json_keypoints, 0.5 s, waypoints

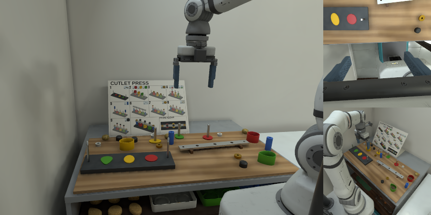R 378 210 339, 0 0 -100, -1 -100 0, 109. Base. Camera -292 488 469, 93 -24 -29, -24 -97 3
{"arm": {"points": [377.8, 210.3, 458.7, 378.5, 274.9, 338.7, 377.1, 145.6, 338.7]}, "base": [0.0, 0.0, 0.000]}

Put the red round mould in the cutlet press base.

{"arm": {"points": [451.3, 53.3, 374.2, 477.2, 92.4, 254.3, 425.7, 14.9, 254.0]}, "base": [-0.1, 0.0, 0.000]}
